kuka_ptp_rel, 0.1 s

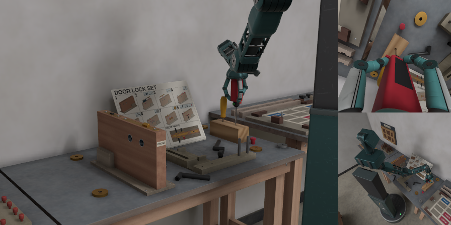R joints 58 41 62 -35 -81 -121, 319 -500 200, -1 -1 -100, 47 88 -2, 38, tips 0 -24 151, 27 16 151, -24 14 151. Torso joints 748. Base. Camera -189 1386 592, 40 -89 -23, -91 -41 0

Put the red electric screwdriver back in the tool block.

PTP_REL {A1 -0.01, A2 -0.17, A3 -0.99, A4 -0.13, A5 0.94, A6 0.70}
GRIP(23.8)
